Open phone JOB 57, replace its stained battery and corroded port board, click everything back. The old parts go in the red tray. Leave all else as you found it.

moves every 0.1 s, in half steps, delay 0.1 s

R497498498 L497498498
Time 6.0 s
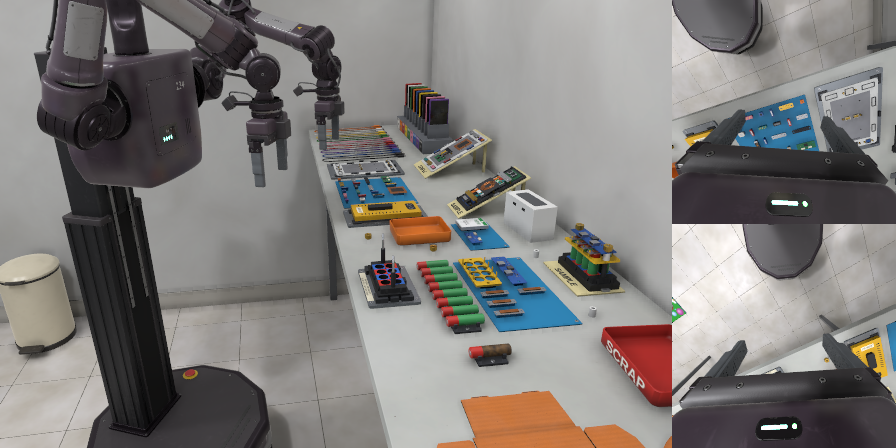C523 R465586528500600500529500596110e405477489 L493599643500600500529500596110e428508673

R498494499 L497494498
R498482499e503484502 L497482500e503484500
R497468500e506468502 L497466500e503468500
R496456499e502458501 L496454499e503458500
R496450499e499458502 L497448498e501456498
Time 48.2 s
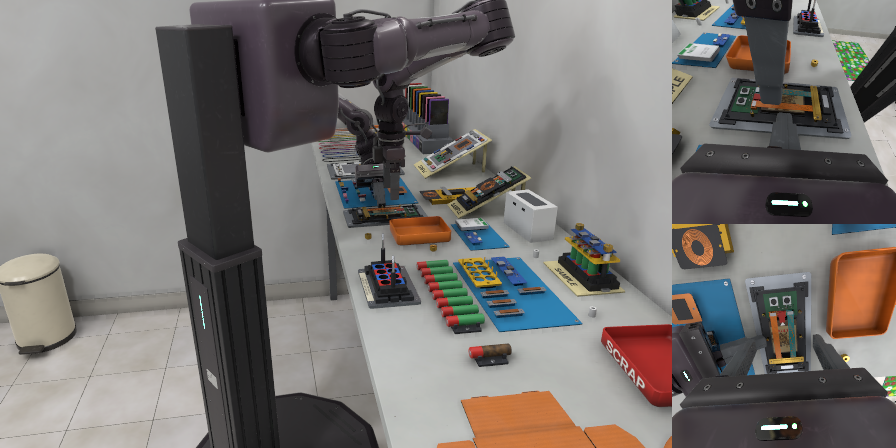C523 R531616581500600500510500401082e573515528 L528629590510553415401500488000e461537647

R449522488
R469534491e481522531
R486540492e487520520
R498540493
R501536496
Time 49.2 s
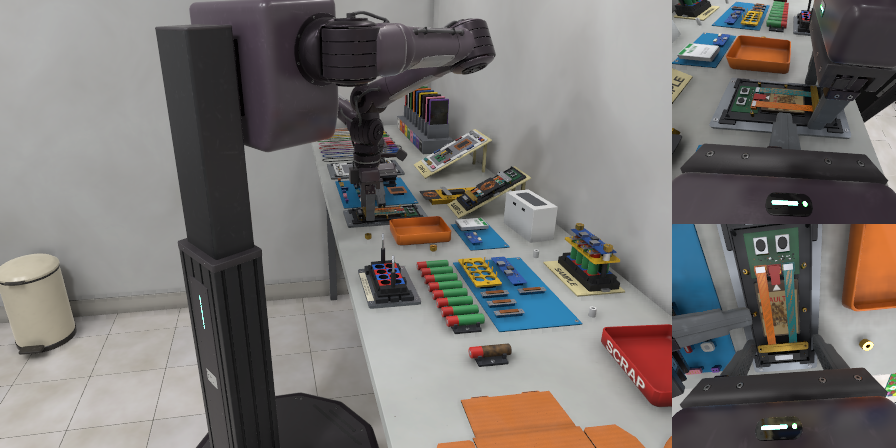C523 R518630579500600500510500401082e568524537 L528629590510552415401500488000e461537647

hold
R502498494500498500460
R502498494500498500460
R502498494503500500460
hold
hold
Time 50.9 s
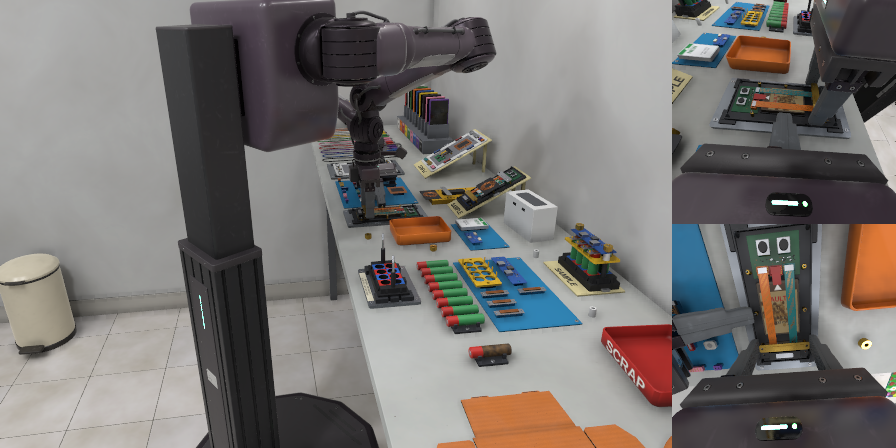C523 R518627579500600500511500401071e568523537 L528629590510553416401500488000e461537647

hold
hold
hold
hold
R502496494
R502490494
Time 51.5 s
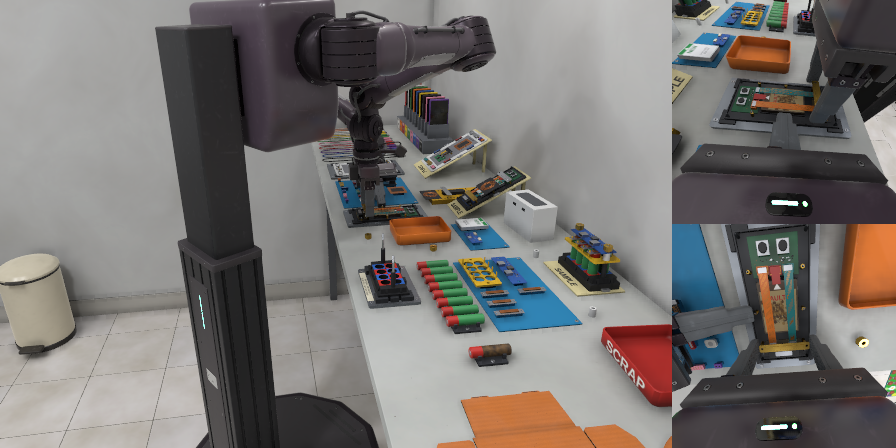C523 R518627579500600500511500401071e568522537 L528629590510552415401500489000e461537647

R502476494
R504464495
R511458496
R518456496
R538460496
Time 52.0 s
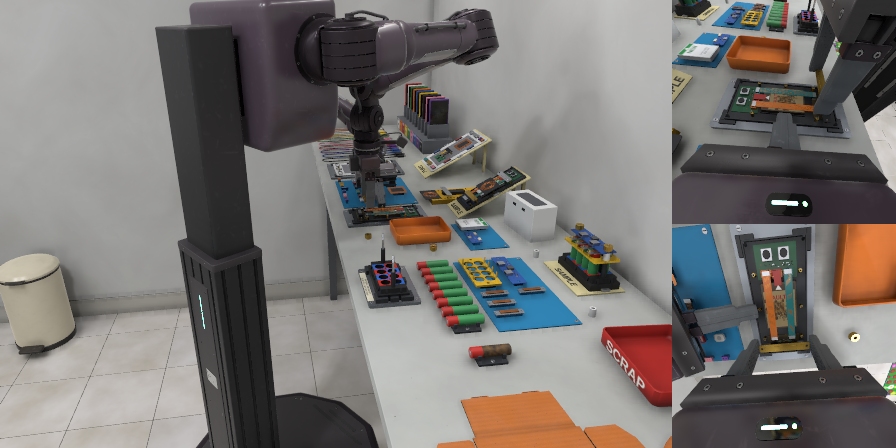C523 R519619579500600500511500401071e570517534 L528629590510552415401500488000e461537647

R556470500
R576482506e516478469
R591492509e516482469
R603498516e514486473
R609500523
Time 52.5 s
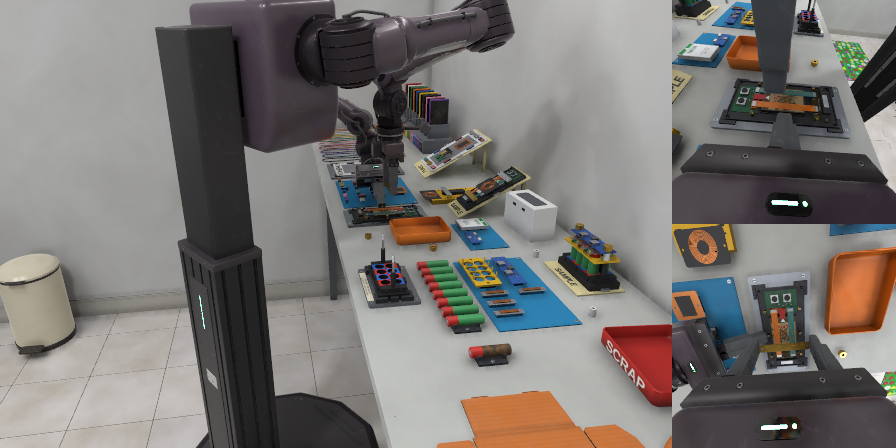C523 R538613582500600500511500401071e575511524 L528629590510553415401500489000e461537647

R605500530
R601498540
R596498549
R590500557
R580500564
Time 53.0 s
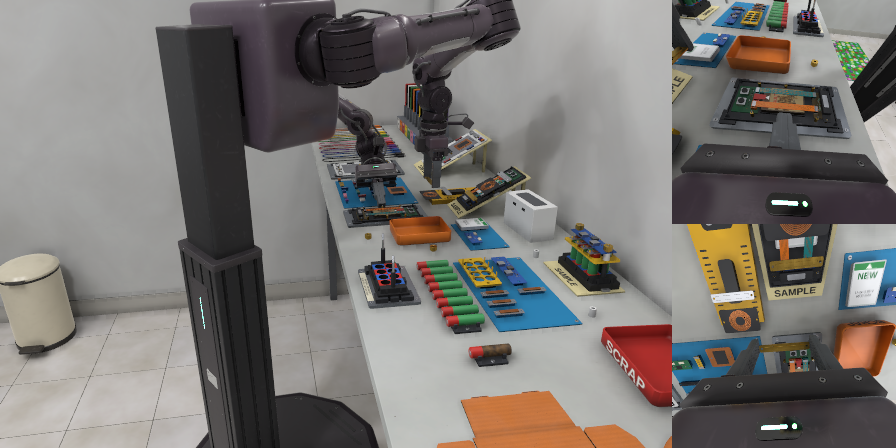C523 R566613594500600499511499401071e573512528 L528629590510552415401500489000e461537647

R567502567
R551510559
R535522547
R520534530
R512544514503500500500
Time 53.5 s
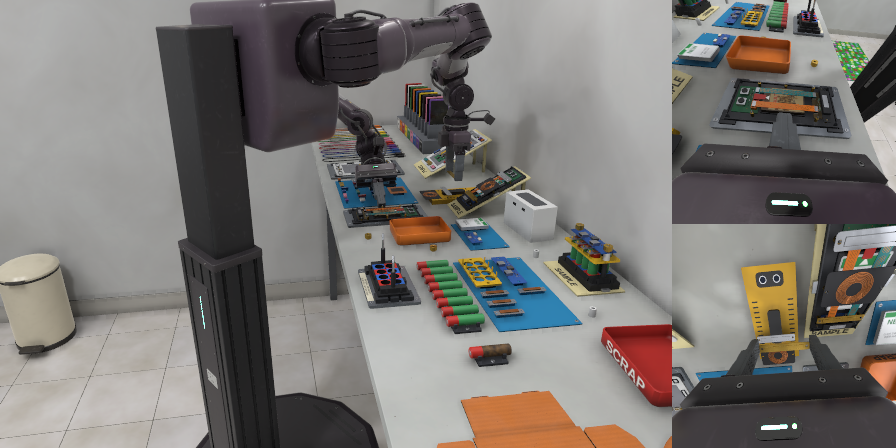C523 R580617611500600499511499401071e562520544 L528629590510552415401500489000e461537647

R506546502
R502542494
R499530492
R499516492
R499504492
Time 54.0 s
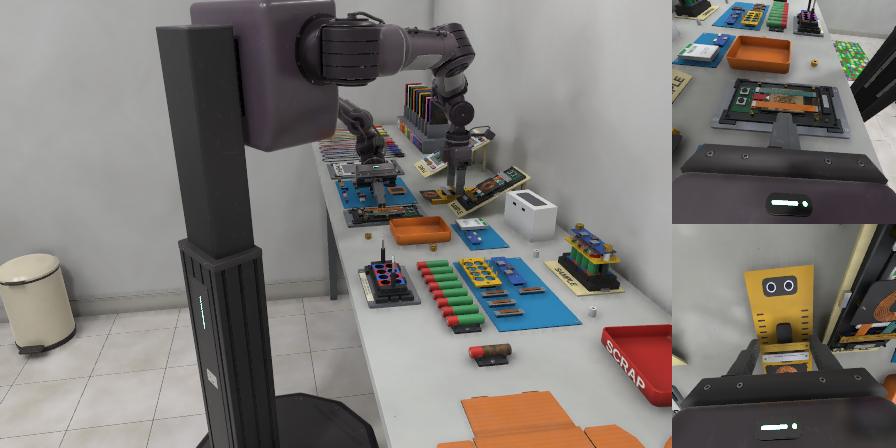C523 R581628613500600500511500401071e559527547 L528629590510552415401500489000e461537647

R500500490
hold
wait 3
R498500486
hold
hold
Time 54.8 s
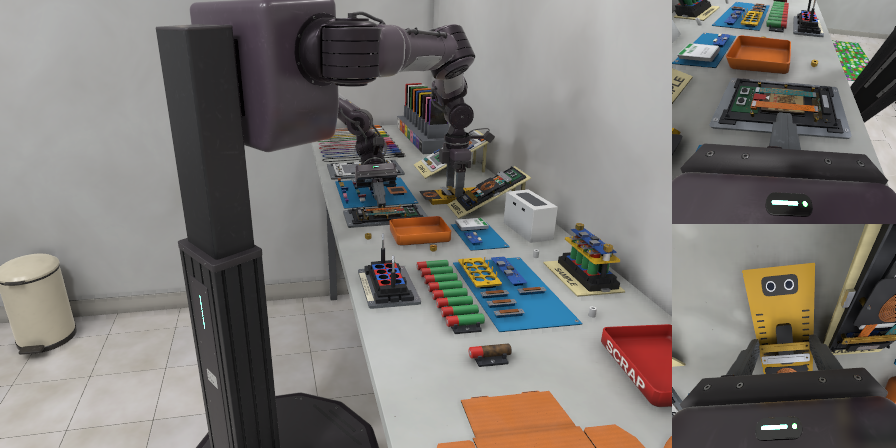C523 R581628613500600500511500401071e560527546 L528629590510552415401500489000e461537647

hold
R500500490500500500512
hold
hold
hold
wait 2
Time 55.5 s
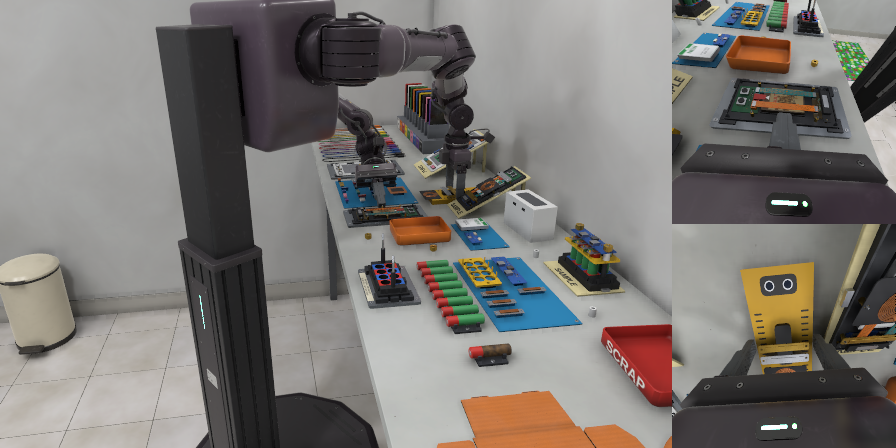C523 R581629613500600500511500401083e560527546 L528629590510552415401500489000e461537647

R499496492
R500492490
R502482491
R502470491e494482511
R500460490
R497452485
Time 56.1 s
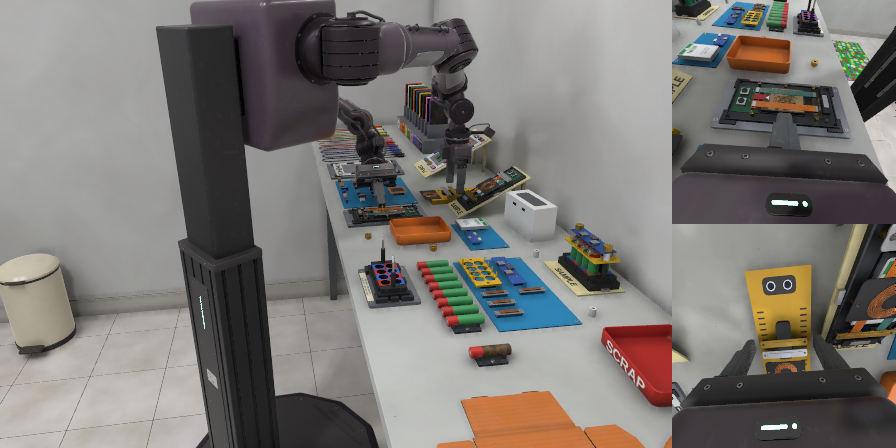C523 R581623613500600500511500401083e561522545 L528629590510552415401500489000e461537647

R491452475
R485458461
R471470445
R457484431
R442494425
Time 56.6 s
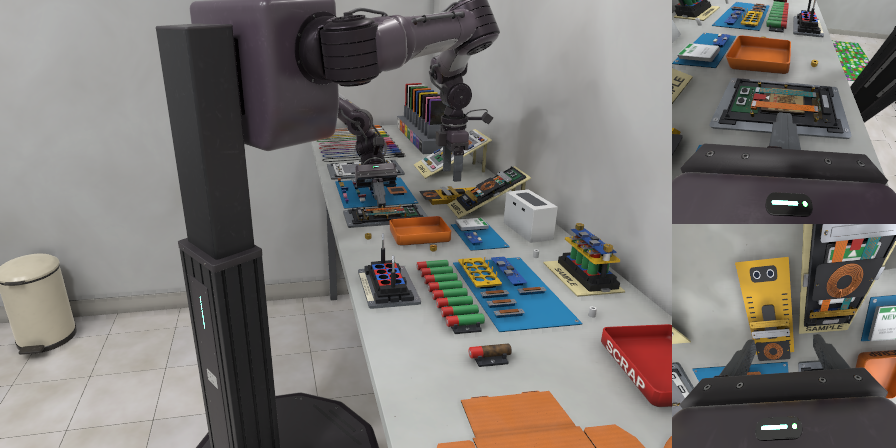C523 R574614602500600500511500401083e571513532 L528629590510552415401500489000e461537647

R427498424e524488455
R414500429
R406500435
R401498444
R397500454
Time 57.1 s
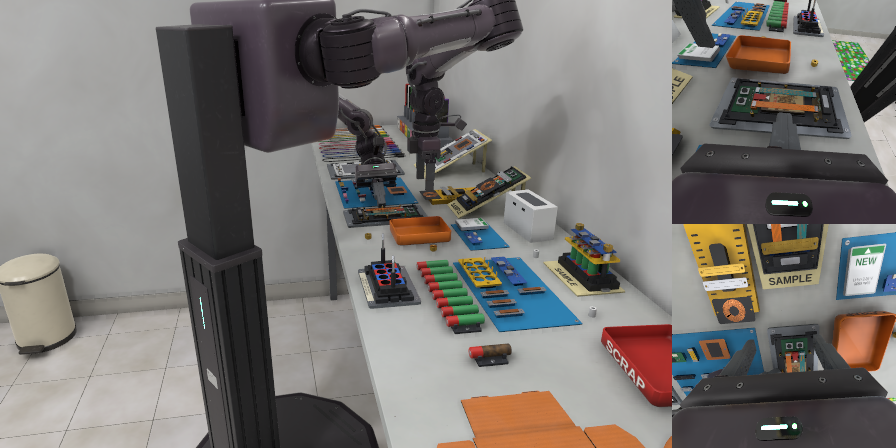C523 R550613586500600500511500401083e576512522 L528629590510553415401500488000e461537647

R395500462
R396500468e481506541
R400502473
R409506481
R427516484
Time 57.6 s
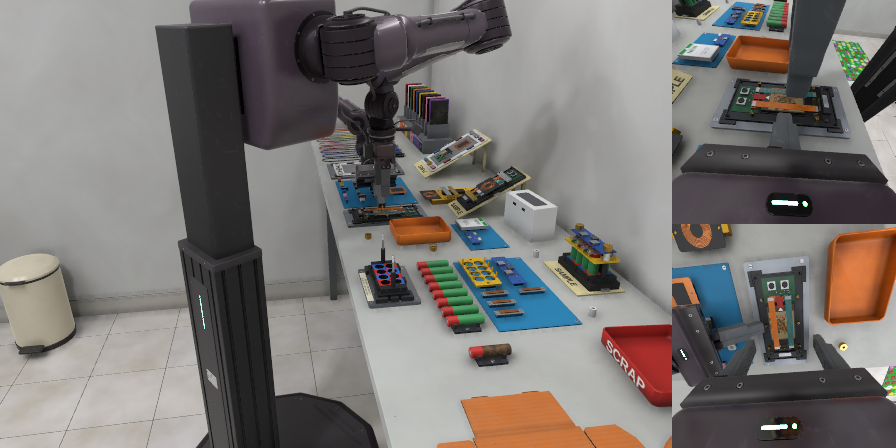C523 R522614579500600500511500401083e571515532 L528629590510552415401500488000e461537647

R446530489
R466542492
R483548492
R495548494
R502540494
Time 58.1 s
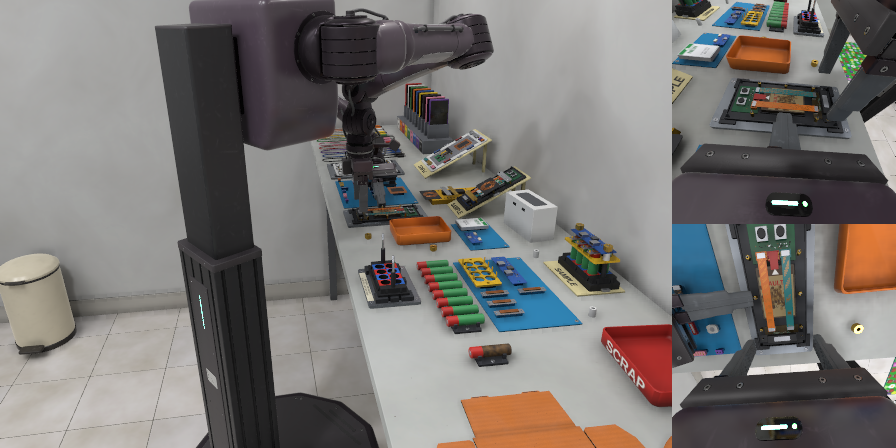C523 R513625578500600500511500401083e567523538 L528629590510552415401500488000e461537647

R502528494
R502514494
R502504494
hold
hold
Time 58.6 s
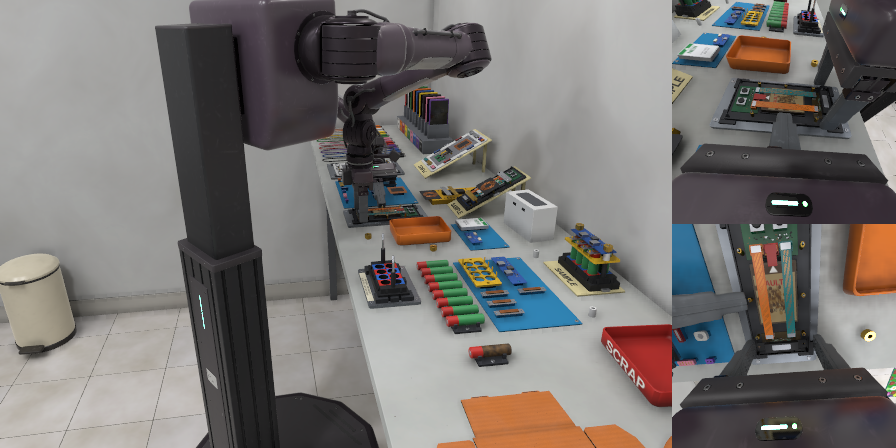C523 R513630578500600500511500401083e567526538 L528629590510552415401500488000e461537647

hold
hold
R501498496
R501498498
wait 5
R504500495500500500460
R504500495500500500460
R501498496500500500460
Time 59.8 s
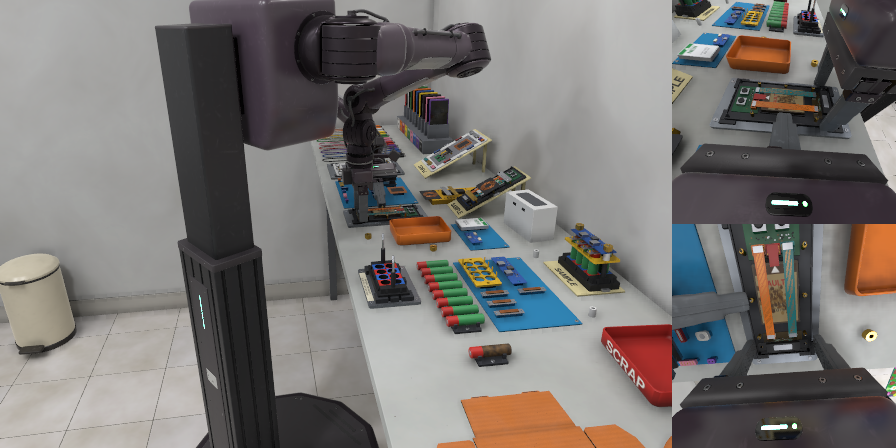C523 R514630579500600500511500401083e566526539 L528629590510552415401500488000e461537647

hold
R502498494502500501460
R502500491502500501490
R502498491500500500490
R502496491500500500490
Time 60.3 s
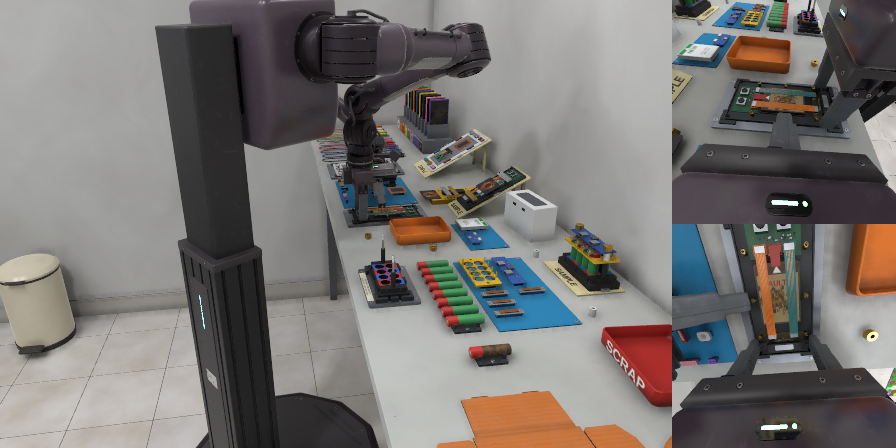C523 R513630579500600500511500401071e566526539 L528629590510552415401500488000e461537647

R502494491
R502492491
R502488491
R502486491e494488508
R502492494
R501496496
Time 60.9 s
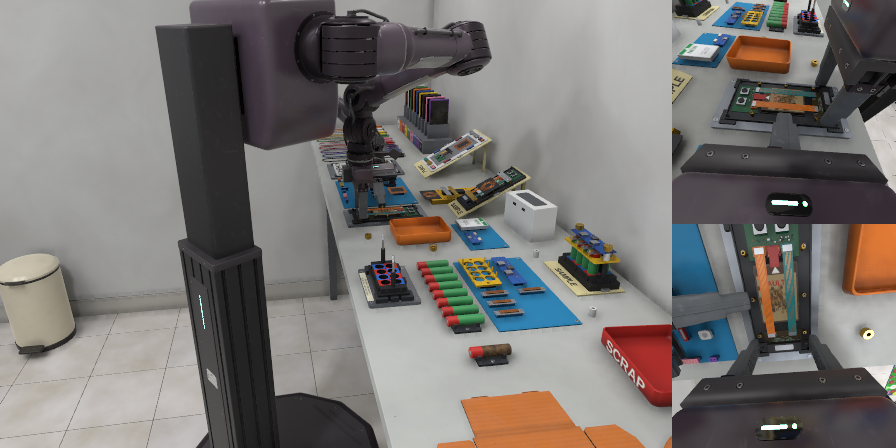C523 R514628579500600500511500401071e566524539 L528629590510553416401500488000e461537647

hold
hold
R502494494
R502490494
R502480494
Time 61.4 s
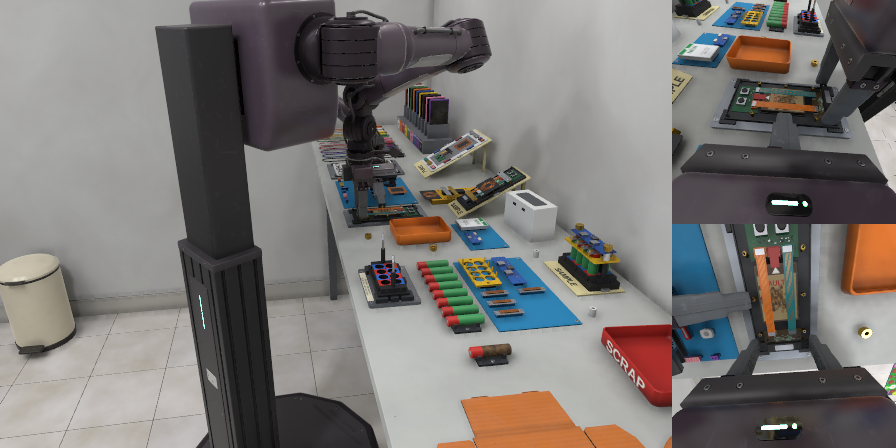C523 R513627579500600500511500401071e567523539 L528629590510552415401500488000e461537647

R504468495
R511462496
R521464496
R541470499
R558478499
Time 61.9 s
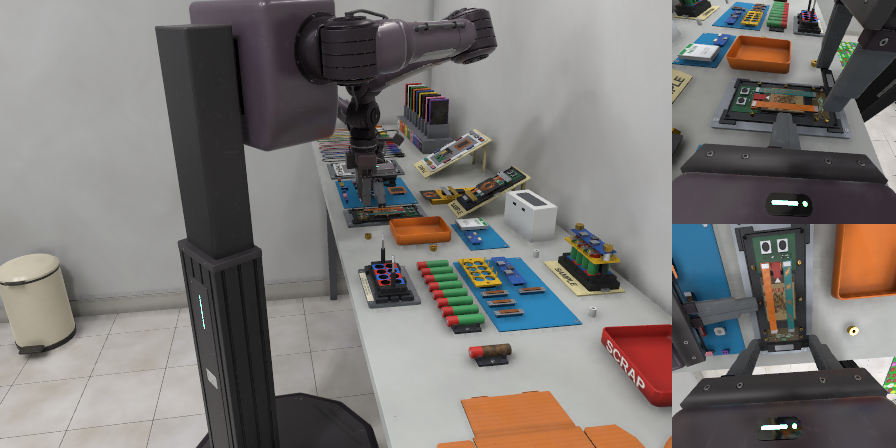C523 R518618579500600500511500401071e570518535 L528629590510552415401500488000e461537647

R580488504
R597496509
R605498515e515484471
R607498522
R608498527
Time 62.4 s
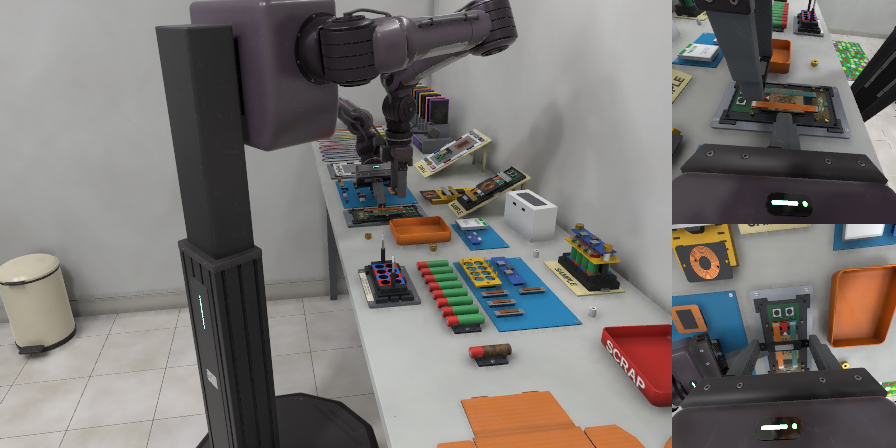C523 R544616584500600500511500401071e575514524 L528629590510552415401500489000e461537647

R607498532
R602500538501500498500
R596500546
R591498555e473508552
R585498560e463510565
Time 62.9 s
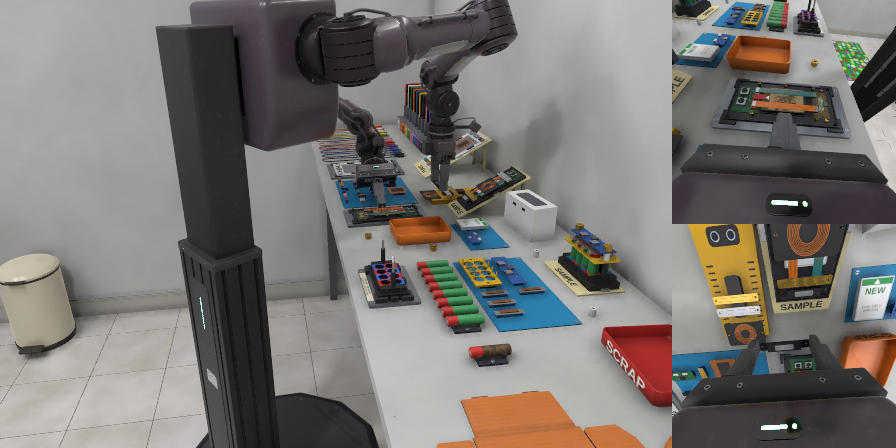C523 R571616597500600499511499401071e573514529 L528629590510552415401500489000e461537647

R571500562e450518575
R557506557
R540516543
R528524529
R515530514
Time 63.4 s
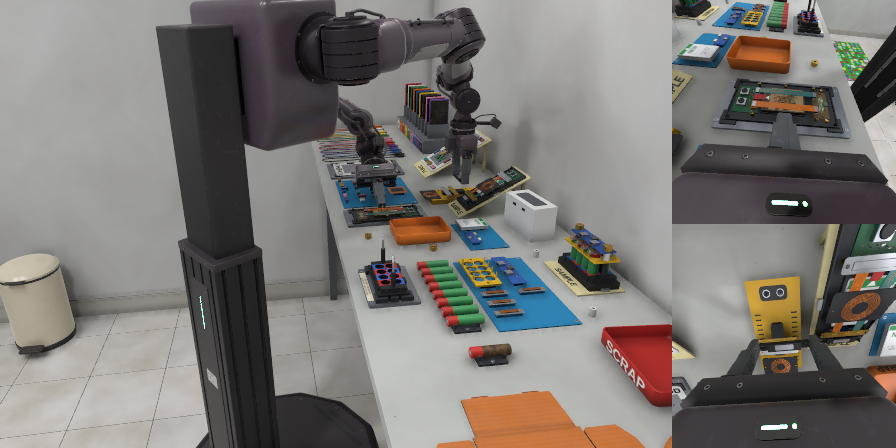C523 R585620612500600499511499401071e561521545 L528629590510552415401500488000e461537647

R506532502
R500532493
R500526490
R500514490
R499504489
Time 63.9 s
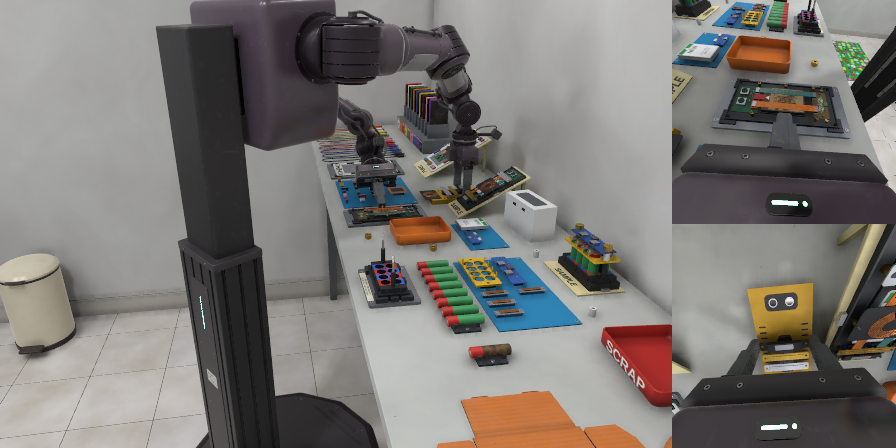C523 R586628614500600500511500401071e557528549 L528629590510552415401500488000e461537647

hold
hold
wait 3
R498500486
hold
R498500486
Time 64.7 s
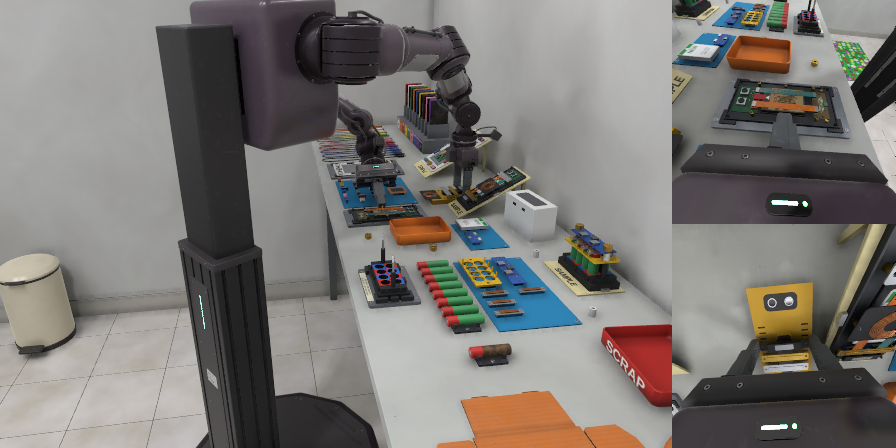C523 R586628613500600500511500401071e557528548 L528629590510552415401500488000e461537647

hold
hold
hold
R499500489500500500511
hold
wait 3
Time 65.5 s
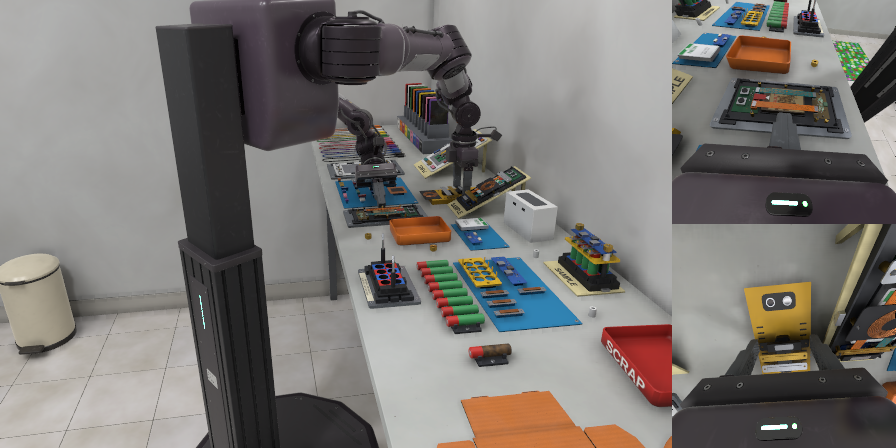C523 R586628613500600499511499401081e558527548 L528629590510552415401500488000e461537647

hold
hold
R500494490
R500490490
R500486490
R500484490
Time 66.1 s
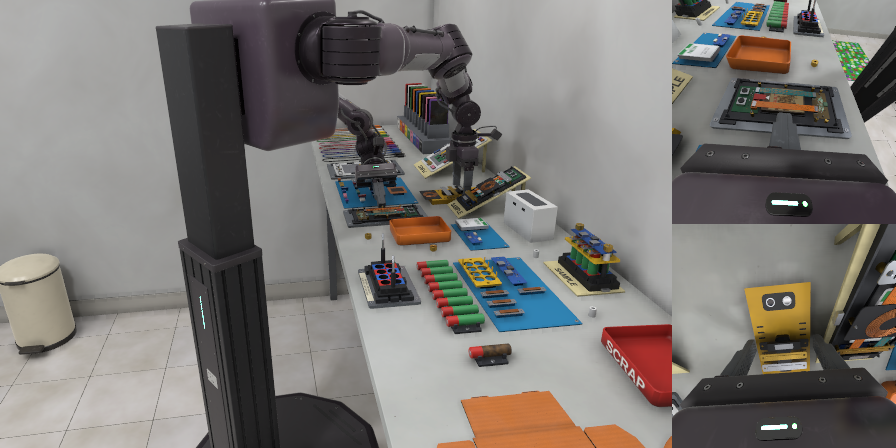C523 R586626613500600500511499401082e558526547 L528629590510552415401500488000e461537647

R500484490
R499488489
R499492489
hold
hold
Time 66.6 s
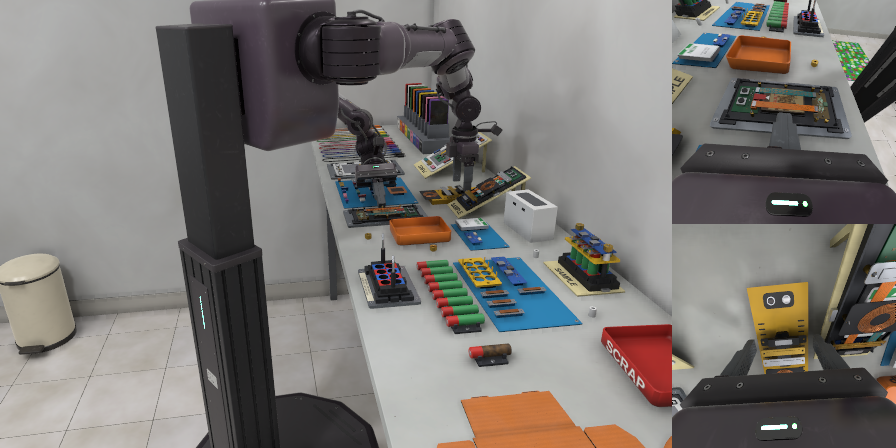C523 R586624613500600499511499401082e559525547 L528629590510552415401500488000e461537647

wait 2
R499494492502500501460
R499490492502500501460
R500482490500500500460
R499476489
R497472485
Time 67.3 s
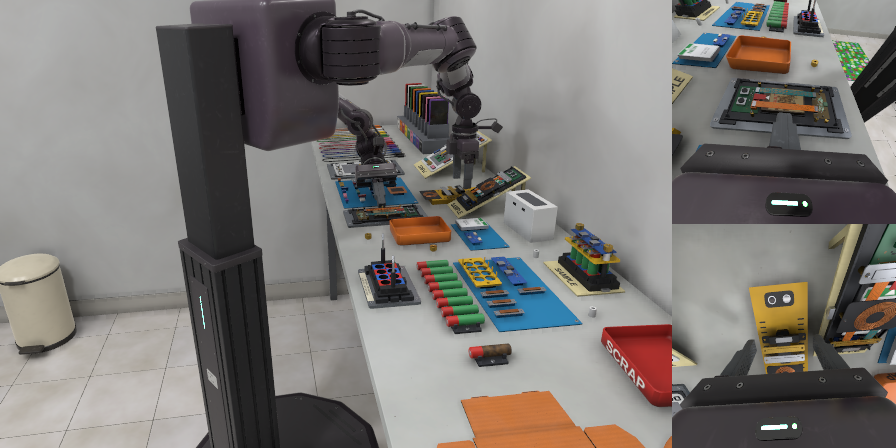C523 R586620613500600500511500401075e560522546 L528629590510552415401500488000e461537647

R493474477501500498460
R485480463501500496460
R475488451500500493473
R459494438502500491500
R445496427503500490500
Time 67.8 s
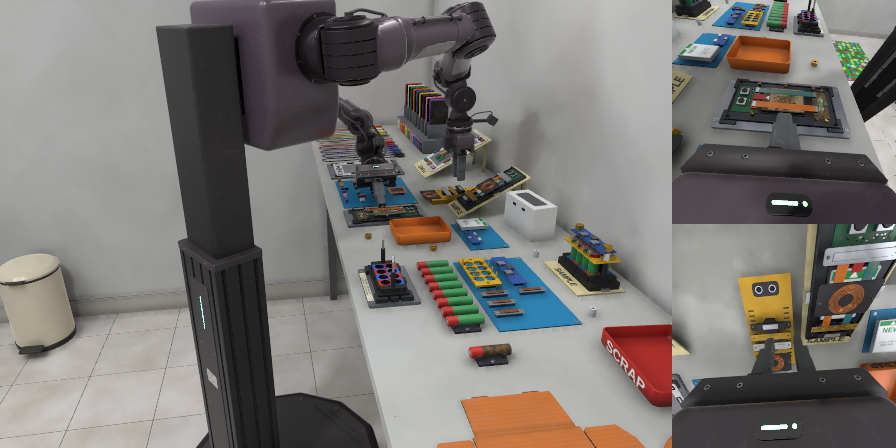C523 R579616604506600500511500401019e570515534 L528629590510552415401500489000e461537647

R430498424503500487500e524482458
R419498425501500486500e512482474
R411500432501500486500
R409500438501500486500
R405500447501500486500
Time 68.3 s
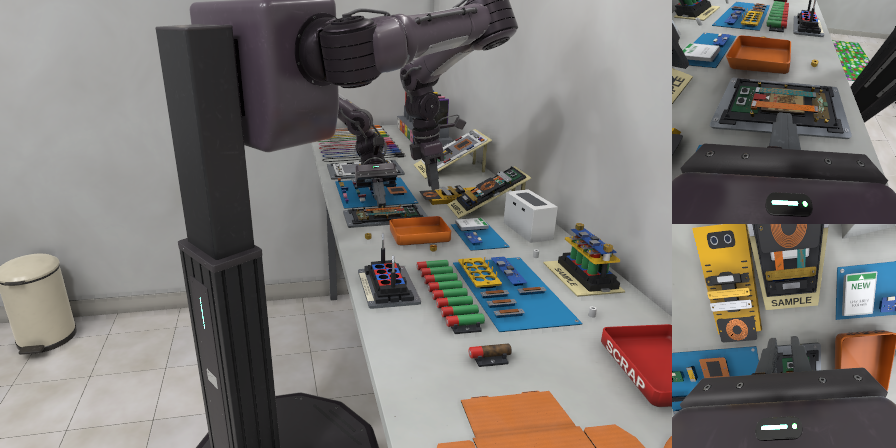C523 R557616586520598502511500401019e574511526 L528629590510553415401500488000e461537647

R401498452501500486500e469502554
R399498460501500486500e446480577
R403500466503500487500e423464590
R414502471503500487500e417476585
R429508478501500488500e425500571
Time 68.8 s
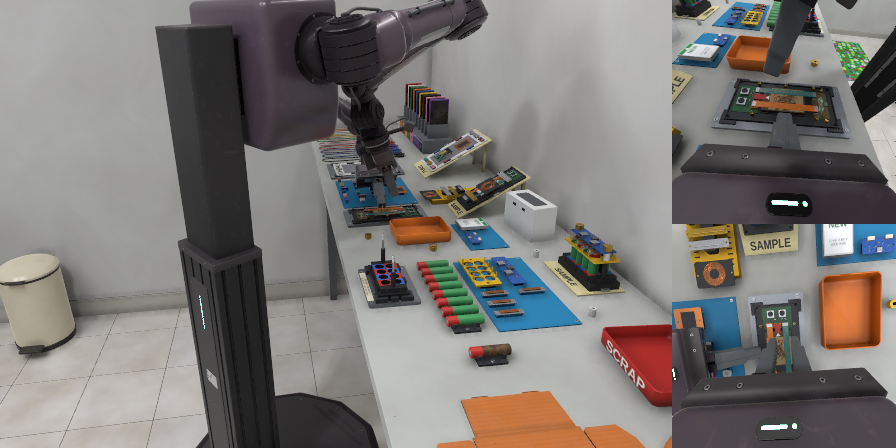C523 R530616577533594504511500401019e559506545 L528629590510552415401500488000e461537647

R448520483500502493500e443518552
R464532488501502496500
R483538492
R495540494
R499534494
